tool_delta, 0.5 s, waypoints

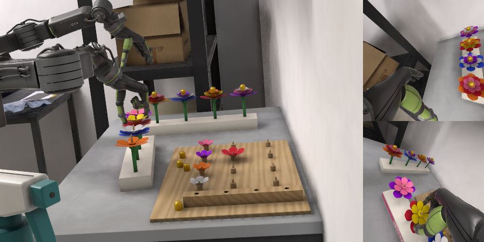R -167 348 1519, 3 100 4, 85 -5 52, 35, tips 15 11 125, 15 80 126, 7 43 71, -10 40 63, -22 40 57. L -185 247 1926, 0 100 0, -80 0 -60, 96, tips 15 12 123, 21 -106 124, 4 -106 125, -13 -107 122, -28 -104 102. Base. Camera 482, -2 24 97, 100 10 0

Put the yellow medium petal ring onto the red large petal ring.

R500499502500500500485t501503500i500497500m500500499r500500500l500500500 L500500500 B500500500
